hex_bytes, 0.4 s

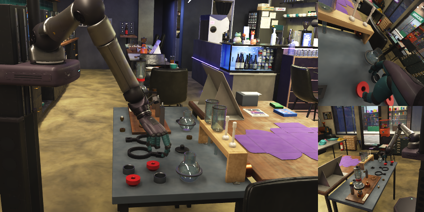R 9 466 1086, 0 100 0, 77 0 -64, 57, tips 15 10 124, 24 83 125, 6 83 125, -10 40 66, -21 39 59. Base. Camera 544, 1 26 97, 100 -3 0

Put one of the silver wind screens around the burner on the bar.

610A478F97EF80893F67B800800800800800800800800800800800800800800800800800800
